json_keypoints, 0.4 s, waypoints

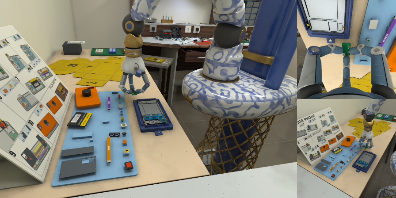R 416 -67 34, -1 -1 -100, 81 -58 0, 18, tips 0 -18 133, 14 9 133, -13 8 132. Base. Camera 616 563 360, -35 -81 -47, -93 37 5
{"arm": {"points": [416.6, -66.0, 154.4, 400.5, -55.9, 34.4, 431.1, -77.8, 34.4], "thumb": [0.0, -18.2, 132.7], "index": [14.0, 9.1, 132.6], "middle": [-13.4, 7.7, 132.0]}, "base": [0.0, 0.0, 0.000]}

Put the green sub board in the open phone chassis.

{"arm": {"points": [391.5, -30.9, 155.7, 380.2, -34.0, 35.8, 402.5, -29.4, 35.7], "thumb": [0.0, -15.6, 131.5], "index": [10.0, 5.2, 129.6], "middle": [-12.3, 6.9, 131.0]}, "base": [-0.1, -0.2, 0.000]}
